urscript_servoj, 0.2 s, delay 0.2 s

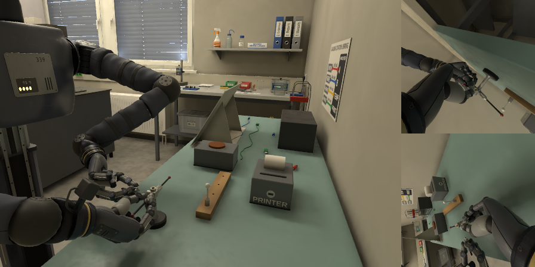R joints 55 47 -84 92 133 -23 51, 532 -46 929, -15 99 0, 70 11 -71, 4, tips 14 36 124, 23 54 125, 6 57 124, -10 43 56, -22 42 51. L joints 75 11 -128 118 -19 -90 10, 465 -18 930, 98 21 -4, -18 91 37, 3, tips 15 -38 124, 24 -58 125, 6 -55 125, -10 -43 56, -22 -42 51. Torso joints 734. Camera 853 -439 1244, -41 86 -29, 90 44 2
servoj([0.9595, 0.8199, -1.4593, 1.5978, 2.3283, -0.3961, 0.8969]) # right
rq_move(244) # right
set_thumb([0.014, 0.036, 0.124]) # right
set_index([0.023, 0.054, 0.125]) # right
set_middle([0.006, 0.057, 0.124]) # right
set_ring([-0.010, 0.043, 0.056]) # right
set_little([-0.022, 0.042, 0.051]) # right
servoj([1.3060, 0.1995, -2.2344, 2.0615, -0.3383, -1.5703, 0.1811]) # left
rq_move(247) # left
set_thumb([0.015, -0.038, 0.124]) # left
set_index([0.024, -0.058, 0.125]) # left
set_middle([0.006, -0.055, 0.125]) # left
set_ring([-0.010, -0.043, 0.056]) # left
set_little([-0.022, -0.042, 0.051]) # left
set_torso([0.734])

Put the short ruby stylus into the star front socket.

servoj([0.9566, 0.8171, -1.4598, 1.5922, 2.3281, -0.3975, 0.8943]) # right
rq_move(255) # right
set_thumb([0.015, 0.050, 0.120]) # right
set_index([0.022, 0.048, 0.123]) # right
set_middle([0.005, 0.053, 0.122]) # right
set_ring([-0.010, 0.043, 0.055]) # right
servoj([1.2767, 0.2276, -2.2108, 2.0499, -0.3817, -1.5131, 0.0857]) # left
rq_move(255) # left
set_thumb([0.015, -0.046, 0.122]) # left
set_index([0.022, -0.052, 0.123]) # left
set_middle([0.006, -0.051, 0.124]) # left
set_ring([-0.010, -0.043, 0.055]) # left
set_little([-0.021, -0.041, 0.052]) # left
